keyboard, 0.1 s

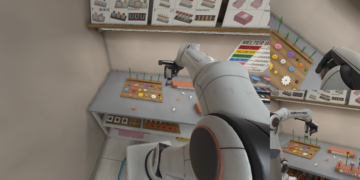R 236 434 533, 1 100 -2, 11 2 99, 39, tips 22 23 172, 22 105 163, 9 62 105, -14 57 94, -30 55 85. Base. Camera 689, 0 71 71, 100 0 0

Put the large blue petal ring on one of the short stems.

> a20 f3 w8 e1 x8
